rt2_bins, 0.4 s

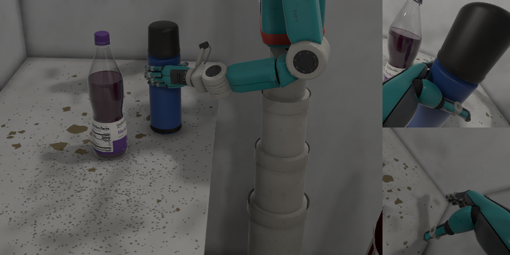R 390 -142 355, 0 0 -100, 100 0 0, 63, tips 10 -8 81, 14 69 82, 3 70 83, -8 70 80, -19 69 68. L 284 24 163, 34 -93 -17, -94 -34 -1, 63, tips 10 14 77, 14 -78 76, 3 -81 75, -8 -81 73, -19 -78 60. Camera 119 1361 740, 7 -87 -48, -100 -8 -1

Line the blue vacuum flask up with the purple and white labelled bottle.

0 128 128 128 128 128 128 0 128 128 128 128 128 128 128 128 128 128 128 128 128 128 128 128 127 128 128 128 128 0 128 120 132 128 131 129 128 129 128 128 132 130 128 131 131
